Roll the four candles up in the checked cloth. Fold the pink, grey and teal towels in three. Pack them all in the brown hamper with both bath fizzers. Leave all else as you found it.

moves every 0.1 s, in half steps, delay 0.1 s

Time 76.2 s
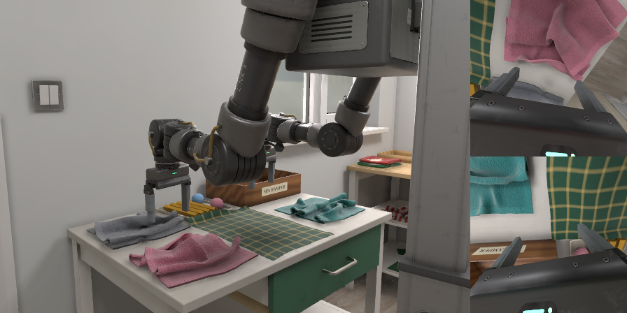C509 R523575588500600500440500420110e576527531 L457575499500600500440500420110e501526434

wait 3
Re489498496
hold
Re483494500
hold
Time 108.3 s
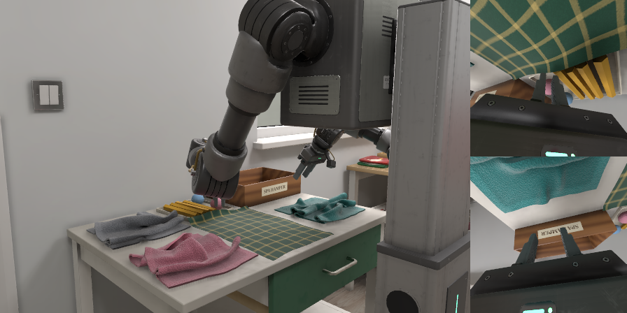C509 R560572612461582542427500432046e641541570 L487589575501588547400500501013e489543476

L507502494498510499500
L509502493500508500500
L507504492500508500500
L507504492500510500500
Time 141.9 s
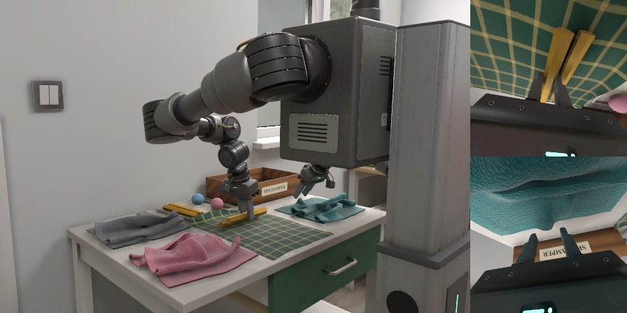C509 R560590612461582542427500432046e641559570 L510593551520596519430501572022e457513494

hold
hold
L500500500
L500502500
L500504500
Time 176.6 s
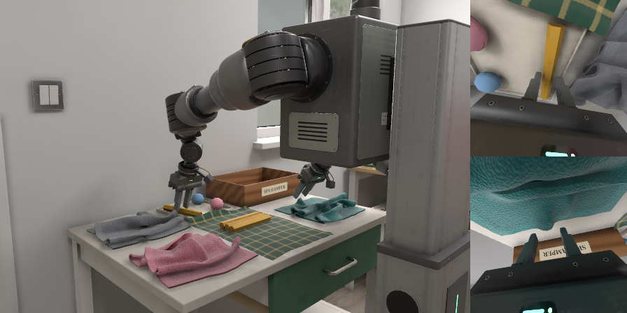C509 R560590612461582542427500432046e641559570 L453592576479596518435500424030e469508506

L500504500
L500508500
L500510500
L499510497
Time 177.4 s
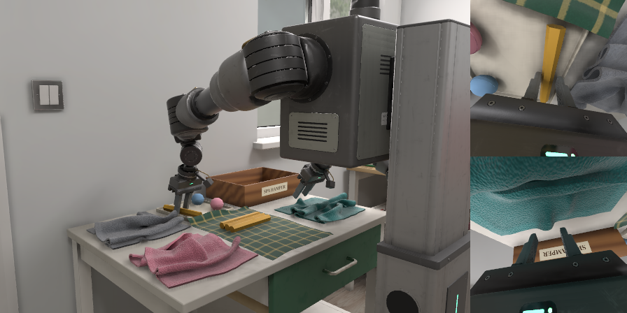C509 R560590612461582542427500432046e641559570 L453595576479596518435500424030e470509506

L500510500
L500508500502500501500
L500500500500500500500
hold
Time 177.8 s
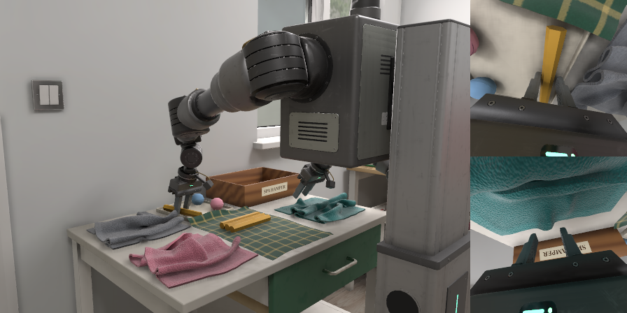C509 R560590612461582542427500432046e641559570 L453597576479596518435500424030e471510506

hold
hold
hold
hold
L500498500502500501500
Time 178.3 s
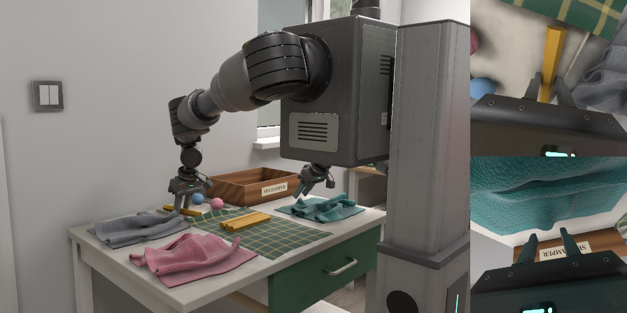C509 R560590612461582542427500432046e641559570 L453597576479596518435500424030e471510507

L500496500
hold
hold
hold
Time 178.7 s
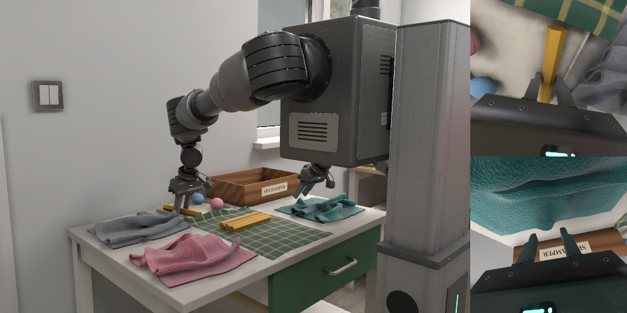C509 R560590612461582542427500432046e641559570 L453596576479596518435500424030e470510506

L498498499500500500470
hold
hold
hold
hold
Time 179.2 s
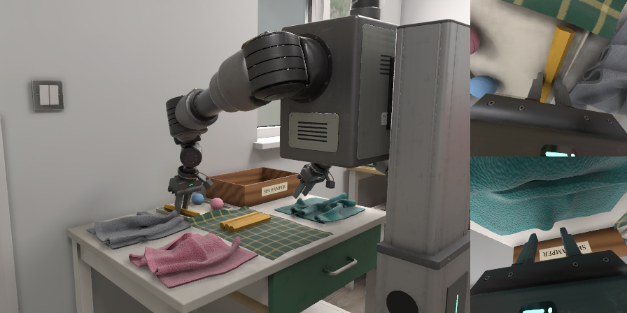C509 R560590612461582542427500432046e641559570 L453596576479596518435500424022e470510506

hold
L500494500
L500486500
L500476500498500499500
L501468498
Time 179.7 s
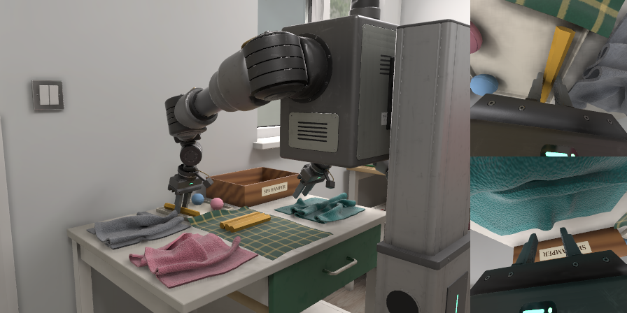C509 R560590612461582542427500432046e641559570 L453594576479596518435500424022e469509506

L503462497498502499500
L507458492499506502500
L527454476500518500500
L546454460500530500500
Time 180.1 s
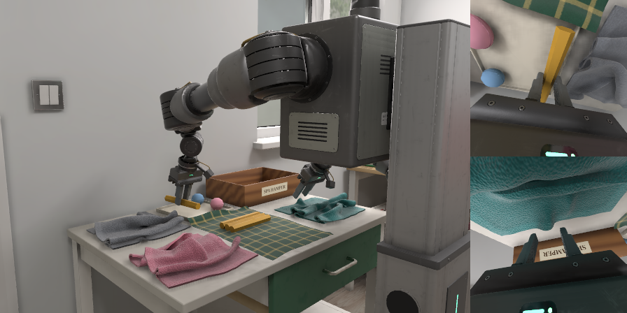C509 R560590612461582542427500432046e641559570 L454587575479596518433499426022e466505505

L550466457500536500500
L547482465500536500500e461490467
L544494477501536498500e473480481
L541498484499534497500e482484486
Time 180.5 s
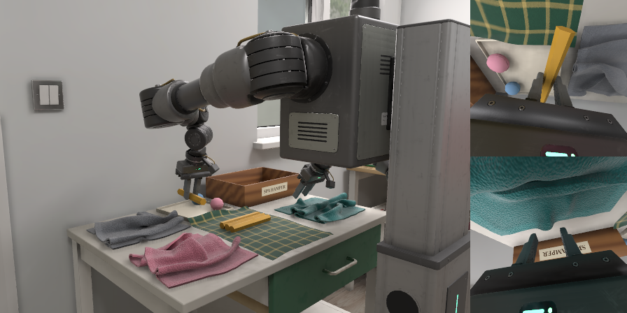C509 R560590612461582542427500432046e641559570 L464580567484596523417499445022e455504497

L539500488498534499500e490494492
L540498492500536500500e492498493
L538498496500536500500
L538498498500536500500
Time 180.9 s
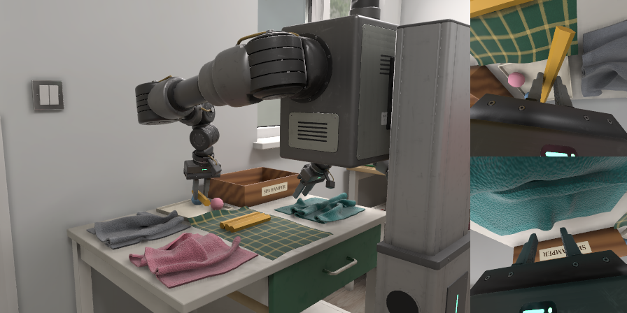C509 R560590612461582542427500432046e641559569 L472580565490596526405499468022e453501494

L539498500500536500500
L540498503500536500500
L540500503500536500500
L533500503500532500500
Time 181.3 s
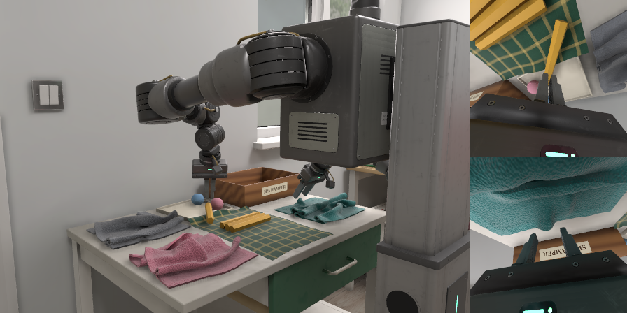C509 R560590612461582542427500432046e641559569 L480580566497596528400499493000e453501495

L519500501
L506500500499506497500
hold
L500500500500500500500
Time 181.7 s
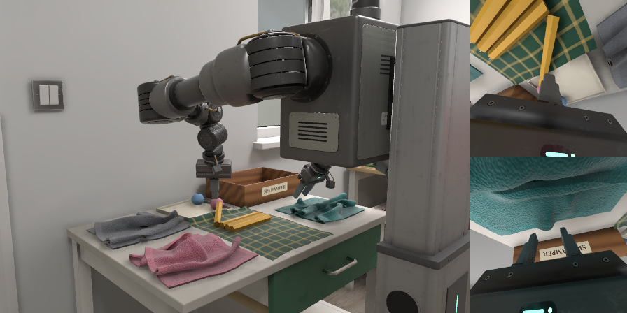C509 R560590612461582542427500432046e641559569 L483580566501596528400500504000e454501495

hold
L501500498500500500540
L501504498498498499540
L503510497496498500540
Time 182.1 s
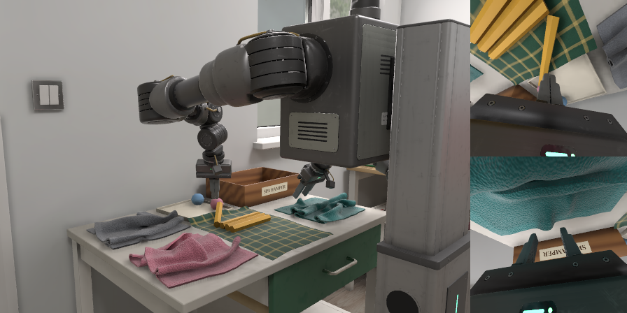C509 R560590612461582542427500432046e641559569 L483580566501596528400500504008e454501495

L506516496496496500527
L507520494494496500500
L507522492492496499500
L507522492491496501500
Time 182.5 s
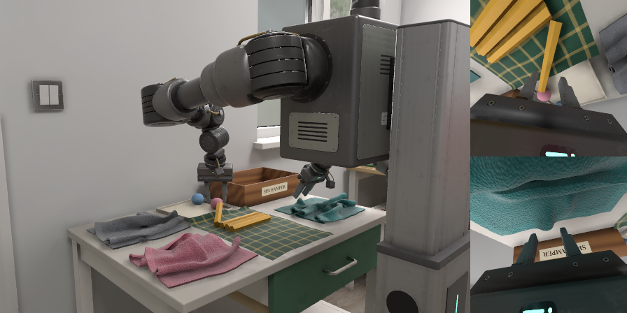C509 R560590612461582542427500432046e641559569 L485584565501597524400500502042e455503497

L507518494494496500500
L504514495496496500500
hold
hold
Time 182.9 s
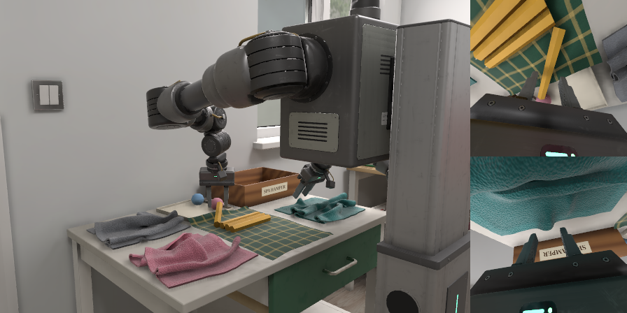C509 R560590612461582542427500432046e641559569 L486587564500598519400500499042e458505499

hold
L500506500
L502512501
L502520501
L499524502
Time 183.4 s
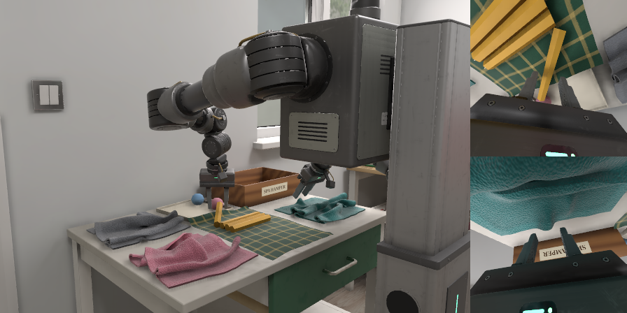C509 R560590612461582542427500432046e641559569 L486589564500598519400500499042e459506499

L499526502
L501526503
L501522503
L499516502
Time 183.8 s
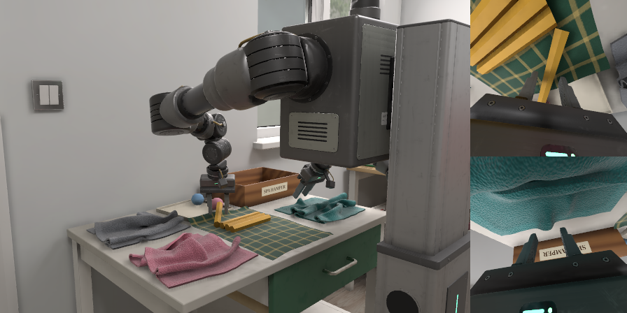C509 R560590612461582542427500432046e641559569 L486594564500598519400500499042e460509499

hold
L500504500
L500504500
hold
hold
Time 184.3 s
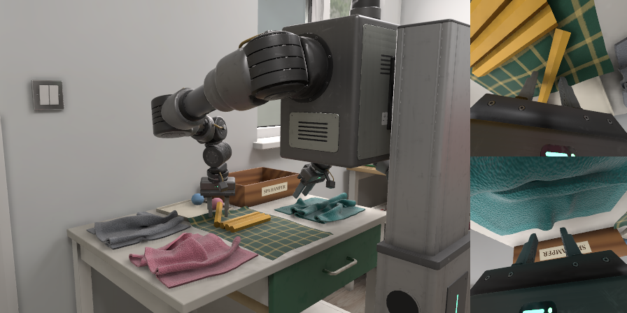C509 R560590612461582542427500432046e641559569 L486595565499598520400500499042e461510499

L500504500500500500460
L500504500501500498460
L500504500501500498460
hold
hold
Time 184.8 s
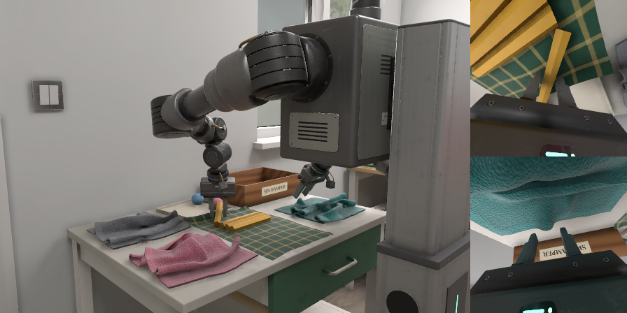C509 R560590612461582542427500432046e641559569 L486596565500598520400500499025e461510499

hold
hold
hold
L499494497496500500500
L499488497494500500500
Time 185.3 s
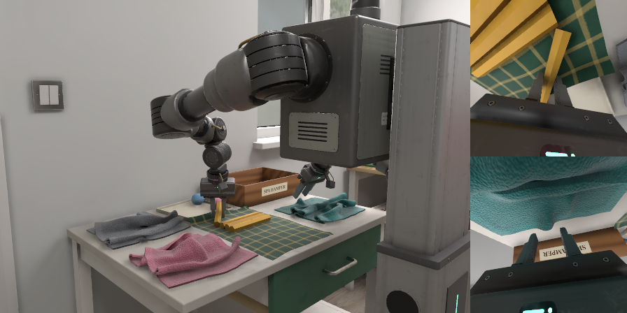C509 R560590612461582542427500432046e641559570 L486596565500598520400500499022e460510499

L501480498492500499500
L501474496491500501500
L501470496491500501500e510466519
L502472494489502500500e511464520
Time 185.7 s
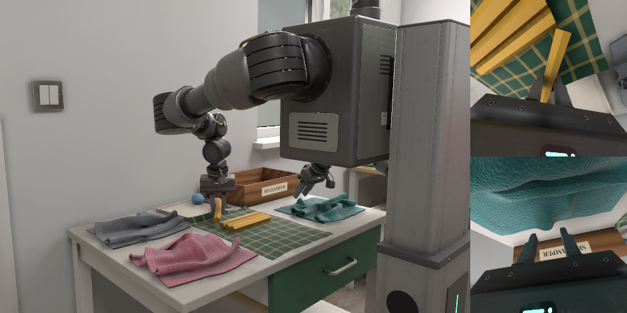C509 R560590612461582542427500432046e641559570 L486592564500599515400500499022e462507501

L506472496491506501500e510462517
L509474495491510501500e511466515
L508478497494510500500e508470512
L507484499496508500500e509480510
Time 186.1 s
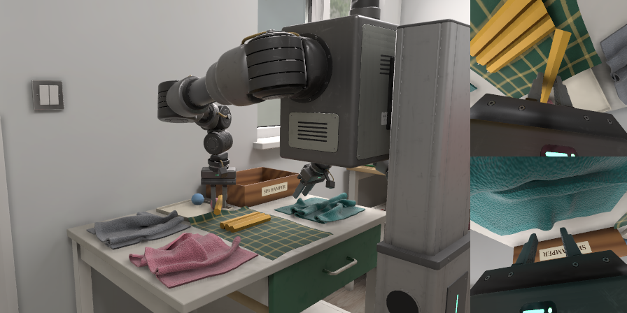C509 R560590612461582542427500432046e641559569 L487587563500600508400500503022e464500505

Le506490507
hold
hold
hold
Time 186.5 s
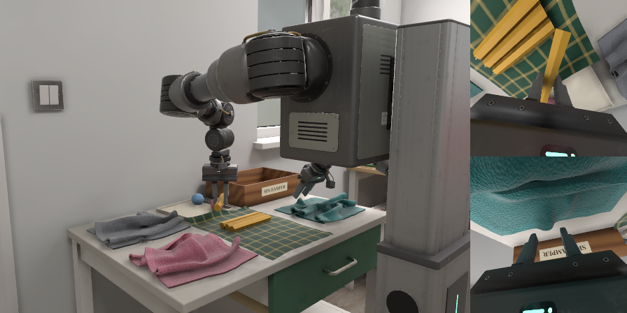C509 R560590612461582542427500432046e641559569 L488585563500600506400500506022e465497506

L506498496500508500500
L513498494500518500500
L519498490501526498500
L524496488501532498500
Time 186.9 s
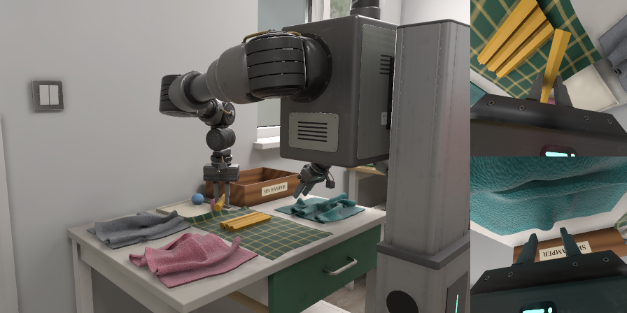C509 R560590612461582542427500432046e641559569 L489585562501600506401500514022e465497506

L527496487500534500500
L529498488500534500500
L529500488500532500500
L525500486500530500500
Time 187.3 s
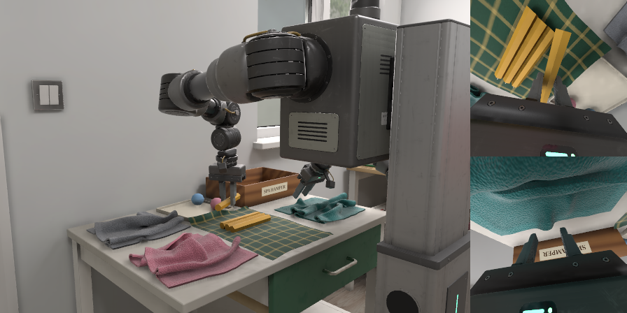C509 R560590612461582542427500432046e641559569 L495584560503600506407500537022e465496506

L524498488500528500500
L522498487501526498500
L522500487501524498500
L522500489500522500500
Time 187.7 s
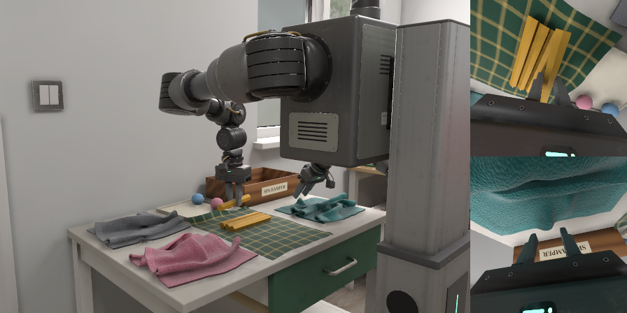C509 R560590612461582542427500432046e641559569 L500584557504600506416500555022e465496506

L522504489500520500500e508492507
L521508491500518500500e507498505
L519514490500518500500e506506502
L517520490500516500500e509510506
